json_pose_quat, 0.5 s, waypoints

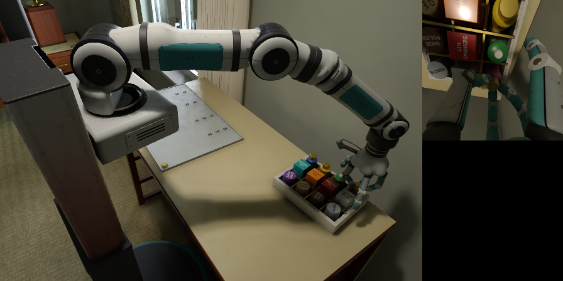R 637 -413 96, 2 1 -100, 69 -72 1, 18, tips 0 -17 145, 89 -29 145, 11 14 146, -10 14 145, -88 -28 145. Base. Camera -123 -594 799, 48 60 -64, 78 -62 0
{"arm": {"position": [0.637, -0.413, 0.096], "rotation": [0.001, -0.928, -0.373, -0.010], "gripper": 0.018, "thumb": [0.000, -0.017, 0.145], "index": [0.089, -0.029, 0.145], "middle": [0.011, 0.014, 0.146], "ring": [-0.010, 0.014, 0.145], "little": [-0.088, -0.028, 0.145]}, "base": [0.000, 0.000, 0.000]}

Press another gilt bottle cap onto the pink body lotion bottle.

{"arm": {"position": [0.634, -0.410, 0.083], "rotation": [0.002, -0.928, -0.373, -0.009], "gripper": 0.003, "thumb": [0.001, 0.002, 0.133], "index": [0.090, -0.029, 0.145], "middle": [0.000, -0.003, 0.133], "ring": [-0.002, 0.002, 0.137], "little": [-0.089, -0.029, 0.145]}}
